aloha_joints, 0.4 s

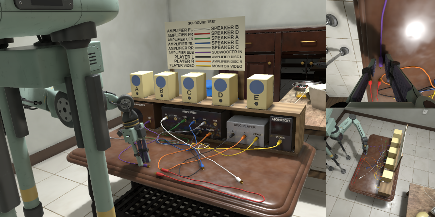R joints -80 91 107 135 -87 -68 40, 544 23 29, -2 -22 -97, 100 -7 0, 23. Torso joints 394. Base. Camera -380 -588 562, 85 45 -28, 45 -89 -8
[-1.392, 1.584, 1.861, 2.352, -1.521, -1.183, 0.703, 0.19, 0.394, 0.000, 0.000, 0.000]

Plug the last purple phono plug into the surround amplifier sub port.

[-1.389, 1.573, 1.883, 2.347, -1.495, -1.175, 0.700, 0.19, 0.394, 0.000, 0.000, 0.000]
